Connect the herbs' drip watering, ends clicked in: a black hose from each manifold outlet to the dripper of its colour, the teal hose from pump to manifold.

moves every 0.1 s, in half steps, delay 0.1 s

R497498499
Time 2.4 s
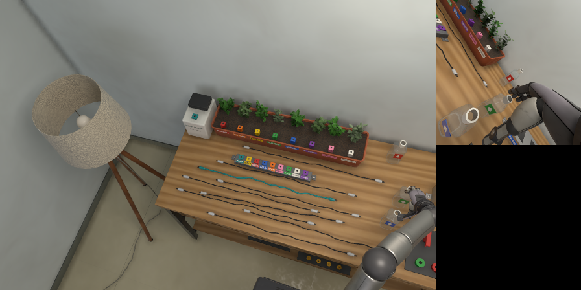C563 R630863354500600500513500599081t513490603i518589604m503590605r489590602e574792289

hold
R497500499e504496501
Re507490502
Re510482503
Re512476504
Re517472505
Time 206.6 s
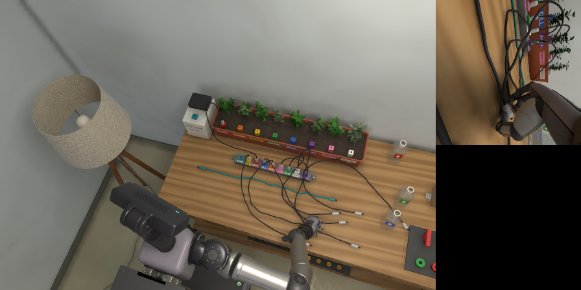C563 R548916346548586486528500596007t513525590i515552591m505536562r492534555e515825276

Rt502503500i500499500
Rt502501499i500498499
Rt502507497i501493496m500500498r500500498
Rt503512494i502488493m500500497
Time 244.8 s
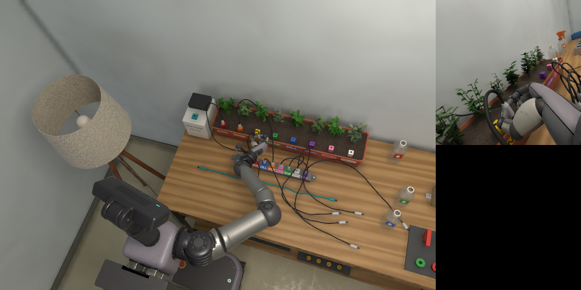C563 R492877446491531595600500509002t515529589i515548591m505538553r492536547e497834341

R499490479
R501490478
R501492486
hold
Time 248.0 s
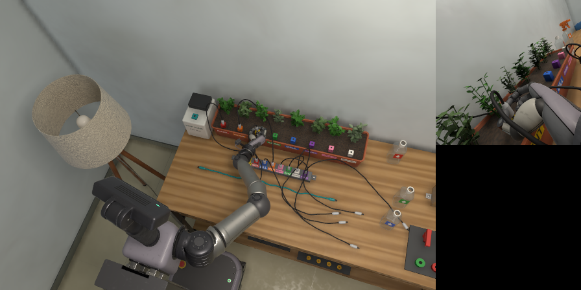C563 R489881458491516598600501509002t514529589i516548591m505538553r492536547e488841351

R495504499
R495508499
R497510499
R497510499e496512498
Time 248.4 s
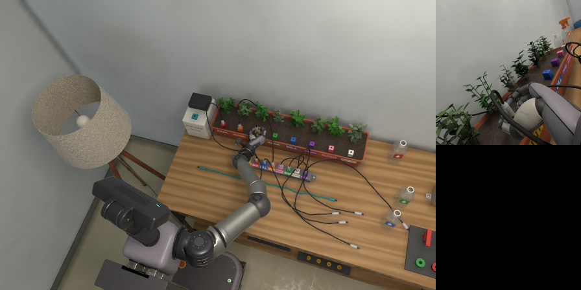C563 R489881458490518598600503509002t514529590i516548591m505538553r492536547e488840351

R496510498
R496510498
hold
hold
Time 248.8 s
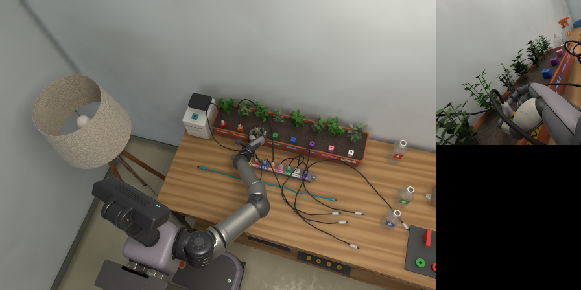C563 R489882458490518598600503509002t515529590i516548591m505538553r492536547e487842351

hold
hold
R495510499494500501500
R493516500488500500500t503520489i505480483
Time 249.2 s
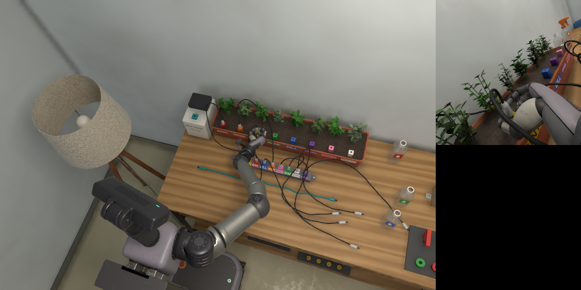C563 R489883458490518598600503509002t515529590i516548591m505538553r492536547e487842351

R493520500486498499500t504524484i506477478
R490522499484498500500t504525483i506476477
R489526497486498499500
R489528497487498501500t502523485
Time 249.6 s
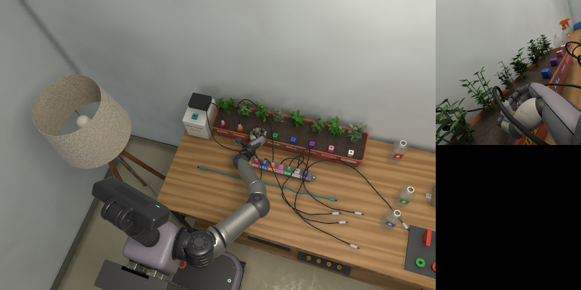C563 R489884458490525596600503509001t517530589i516549591m505538553r492536547e487841351

R489532497t502524482i506476479
R489536497
R488540495496500500500
R488542495
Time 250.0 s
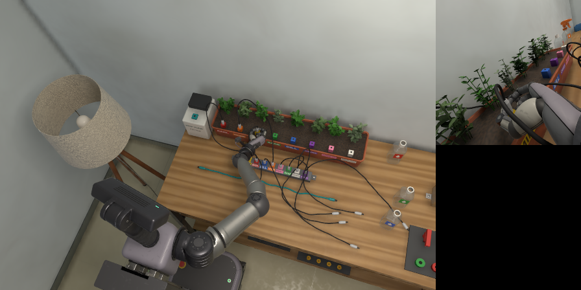C563 R489885459490528596600503509000t519531588i516549591m505538553r492536547e487840352

R488540495
Rt499522485
hold
hold
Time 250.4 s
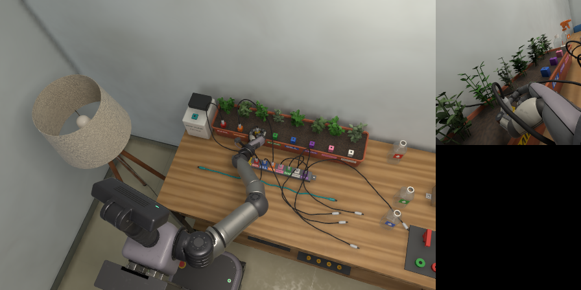C563 R489886459491528596600502509000t520532588i516550592m505538553r492536547e486841352

R490530494
hold
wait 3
Rt500520486i506475480
R491520493t499511494i502486492
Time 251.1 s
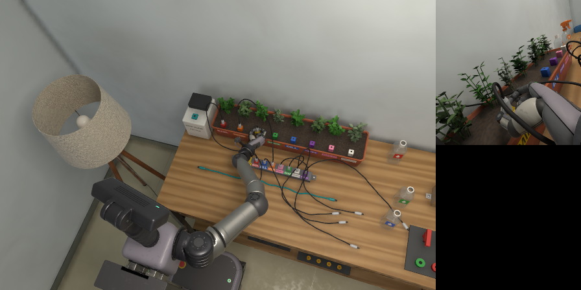C563 R489886459491528596600502509000t520533588i516551592m505538553r492536547e486841353

R494508494t500499500i500499500
R495500496t499498500i499501500
R496490493t499497500i498502499
R500478472t500496500i499502499
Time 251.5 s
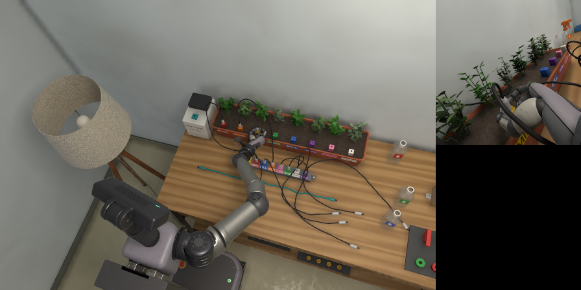C563 R489886459490529595600503509002t520531588i516553593m505538553r491536547e487840352

R503462447t498491502i499506499m500499503r500500502
R506440424t496491503i499506499m500499506r500499505
R506424413t495493502i499504500m500498506
R500412405t496496501i500501500m500499506r500499505e563456410
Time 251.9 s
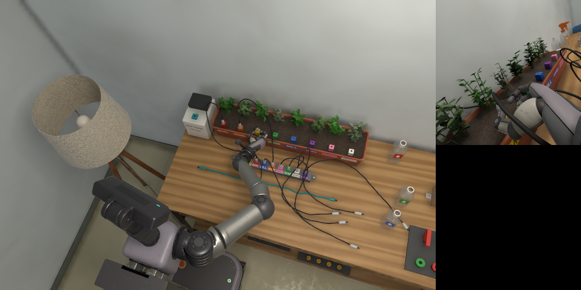C563 R489881452490529595600504509012t518523590i514558592m505537555r492535549e493837346

R489408399t496497500i500499500m500500504r500499504
R478410397
R470418394t499500500m500500502
R464424396m500500501r500500501
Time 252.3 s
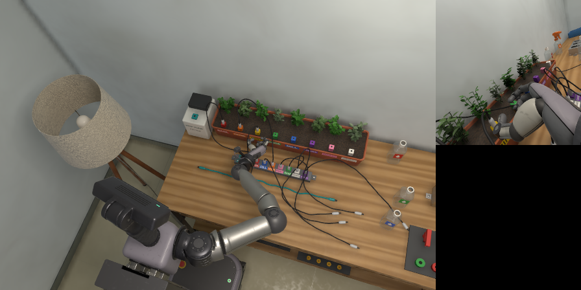C563 R489867436490529595600504509016t513519591i514559592m505536561r492534555e502829332

R463428399t501501500
R466436406
R470446422
R479466449
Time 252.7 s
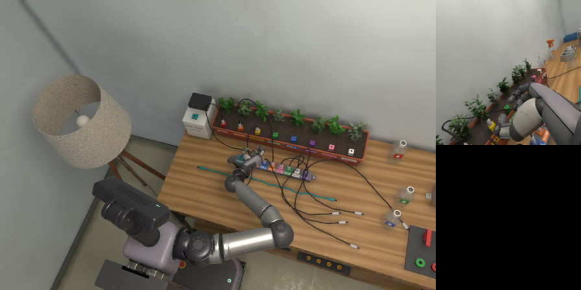C563 R483855419490529595600504509015t514520591i514559592m505536562r492534555e506824318

hold
R496494493
hold
hold
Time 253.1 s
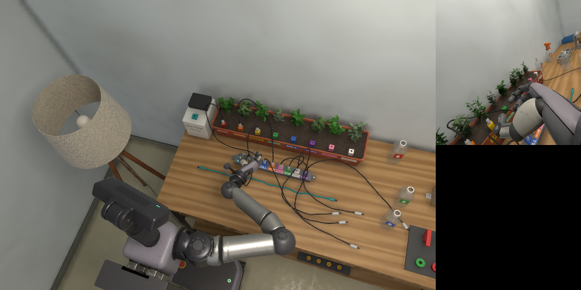C563 R481851413490529595600504509015t514520591i514559592m505536562r492534555e507823313

hold
hold
hold
R497500502
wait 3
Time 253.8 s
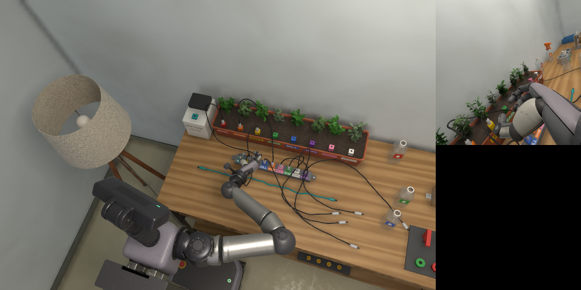C563 R481851413490529595600504509015t514520591i514559592m505536562r492534555e507823314

B500499500
B500493500
B500481500
B500468500
B499456500
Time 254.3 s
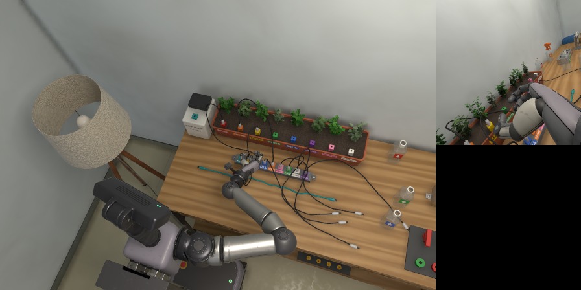C563 R483851412490529595600503509015t514520591i514559592m505536562r492534555e510823312

B499447499
B499441499
B499438499
B499438500
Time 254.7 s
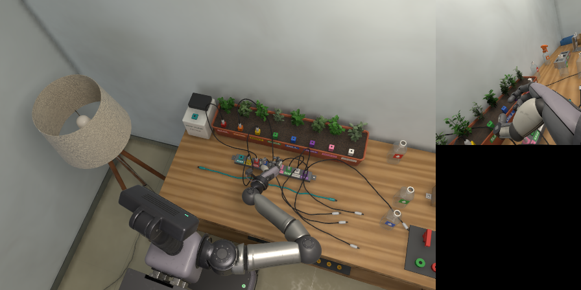C563 R505851404491529595600504509015t514520591i514559592m505536562r492534555e531823305

B499441500
B499446500
B499455499
B500466500
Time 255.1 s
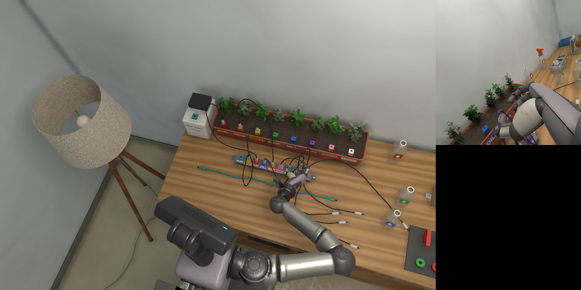C563 R530851395490529595600504509015t514520591i514559592m505536562r492534555e555823296

B500478500
hold
hold
hold
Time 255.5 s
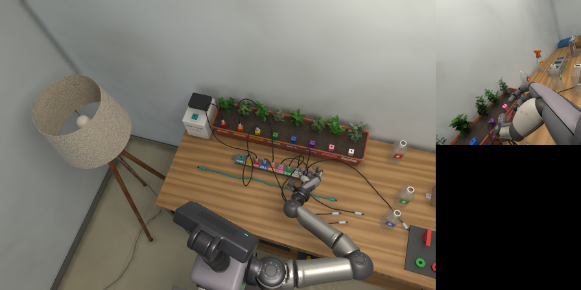C563 R540851392490529595600504509015t514520591i514559592m505536562r492534555e565823293

hold
hold
hold
hold
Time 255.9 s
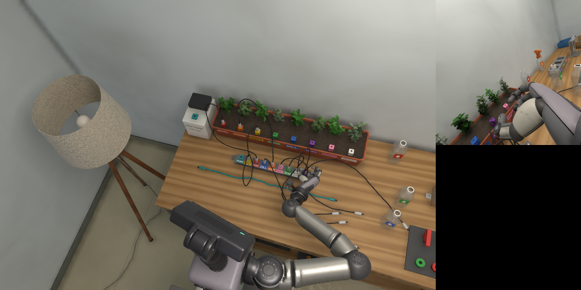C563 R539851392491529595600504509015t514520591i514559592m505536562r492534555e564823293

hold
R507496491492494491500
R518492480485488483500
R528490469478482476500
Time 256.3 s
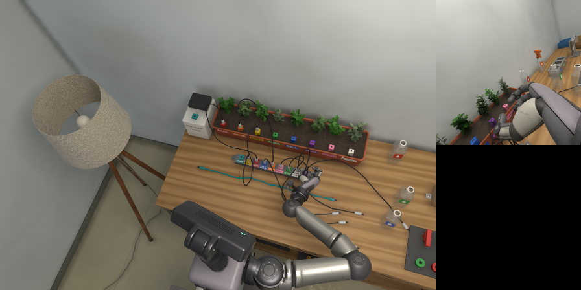C563 R539851392490530595600503509015t514520591i514559592m505536562r492534555e564823292

R532488464475478470500
R534490463473476467500
R532494464472476468500
R528502469472476468500
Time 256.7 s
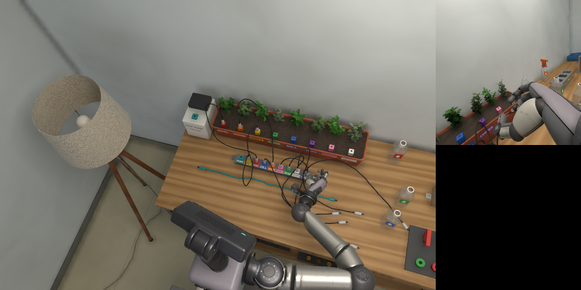C563 R544850386486544589597489521015t514520591i514559592m505536562r492534555e564820280

R525508471472476468500
R522514475471476466500
R521520476471476466500
R518526480471476466500
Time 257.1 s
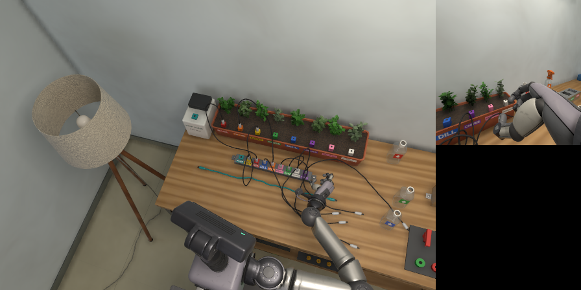C563 R549851381484561578590477537015t514520591i514559592m505536562r492534555e563820269

R517530481472476468500
R515534482472474468500
R513536483471474466500
R511538484471476466500
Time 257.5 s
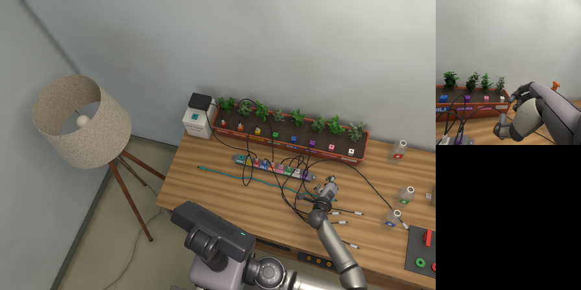C563 R552857377487575564579469553015t514520591i514559592m505536562r492534555e561820265

R510538485472476465500
R510540485472476468500
R510542485472476468500
R510544485472476468500
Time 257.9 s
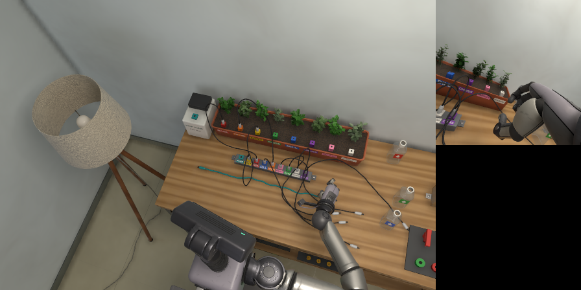C563 R555864374495587550564465569015t514520591i514559592m505536562r492534555e561820264

R508546486471476466500
R508548486471476466500
R506548487471476466500
R506548487472476468500
